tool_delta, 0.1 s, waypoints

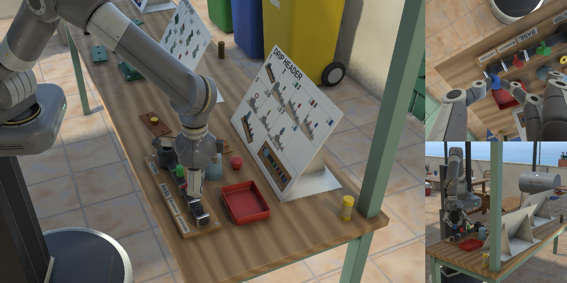R -48 814 888, 1 100 5, 11 -5 99, 13, tips 0 -20 175, 30 109 170, 0 17 177, -30 106 172. Base. Camera 942, -1 60 80, 100 1 0

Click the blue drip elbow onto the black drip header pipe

R500497515501500500487t500520492i500500500m500472486r500503498 B500500501
